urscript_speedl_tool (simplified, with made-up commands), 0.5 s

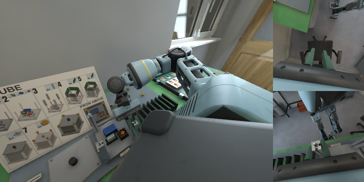R 2 365 196, 42 68 -60, -81 0 -58, 19. L -395 194 -276, 0 100 0, 65 0 -76, 26. Base. Head -55 38. Camera 1278, 0 62 79, 100 0 0

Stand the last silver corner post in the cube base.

right: speedl(in_tool([0.000, 0.000, 0.000, 0.00, 0.00, -0.01]), a=5)
right: rq_move(186)
left: speedl(in_tool([0.000, 0.000, 0.000, 0.00, 0.00, 0.00]), a=5)
left: rq_move(195)
set_base([0.000, 0.000, 0.000])
set_head([0.00, 0.00])
